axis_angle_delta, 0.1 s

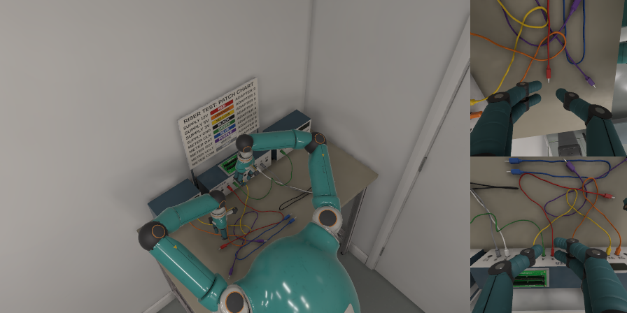R 467 -159 1074, 6 0 -100, -4 100 0, 16, tips 0 -18 146, 12 16 146, -12 16 146. L 380 54 968, 0 4 -100, -97 23 1, 22, tips 0 20 145, 12 -19 146, -12 -19 146. Base. Camera -342 419 2305, 56 -37 -74, -62 -78 -8

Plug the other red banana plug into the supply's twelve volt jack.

right position: -3.0 -0.7 3.9; rotation: 0.00 0.00 -1.00 1.0; thumb: 0.0 0.0 0.0; index: 0.0 0.0 0.0; middle: 0.0 0.0 0.0
left position: 0.2 -0.6 -4.2; rotation: -0.17 -0.03 0.98 4.1; gripper: 2.2; thumb: 0.0 0.0 0.0; index: 0.0 0.0 0.0; middle: 0.0 0.0 0.0
base: 0.0 0.0 0.0
